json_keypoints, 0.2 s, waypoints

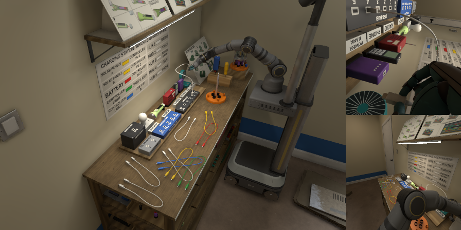R 669 101 173, 78 8 -63, -3 100 9, 3, tips 14 27 91, 16 47 92, 5 38 53. Base. Camera -3 1669 1002, 37 -71 -60, -89 -46 0
{"arm": {"points": [575.7, 91.8, 247.9, 669.0, 89.2, 171.6, 668.4, 112.5, 173.6], "thumb": [13.6, 26.9, 90.6], "index": [16.0, 47.4, 92.3], "middle": [5.4, 38.4, 52.5]}, "base": [0.0, 0.0, 0.000]}

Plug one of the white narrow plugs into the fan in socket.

{"arm": {"points": [580.9, 93.8, 204.9, 675.5, 92.6, 130.5, 674.9, 112.5, 132.1], "thumb": [15.5, 39.6, 83.9], "index": [17.9, 34.4, 84.1], "middle": [5.5, 37.8, 52.8]}, "base": [0.0, -0.1, 0.000]}
